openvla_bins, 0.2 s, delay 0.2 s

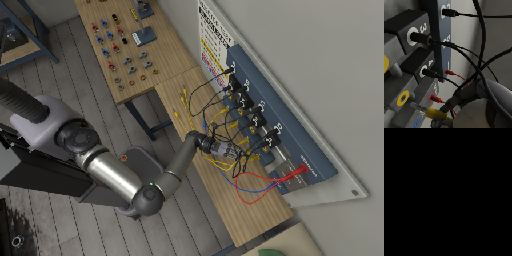R 182 94 769, 92 39 4, 8 -8 -99, 3, tips 14 29 104, 13 51 105, 5 38 53, -9 36 48. Base. Camera 1819, -8 -38 -92

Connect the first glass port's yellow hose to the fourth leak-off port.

128 128 128 128 128 128 0 128 130 127 128 125 127 128 128 128 128 128 127 128 128 128
